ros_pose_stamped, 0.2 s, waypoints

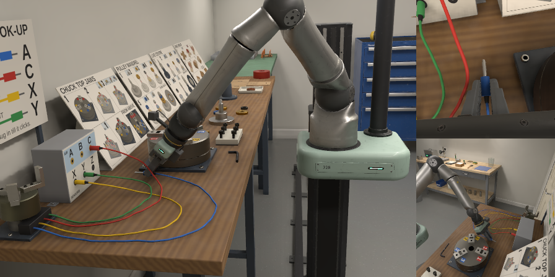R 266 -531 26, -5 -63 -78, -100 8 0, 13. Camera 1409 -103 484, -93 -20 -29, -20 98 -5
pose: {position: {x: 0.2661, y: -0.5314, z: 0.0259}, orientation: {x: 0.639, y: -0.693, z: 0.226, w: 0.246}}
gripper: {position: 0.0127}

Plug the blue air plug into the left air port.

pose: {position: {x: 0.2701, y: -0.5319, z: 0.0592}, orientation: {x: 0.639, y: -0.693, z: 0.226, w: 0.246}}
gripper: {position: 0.0004}
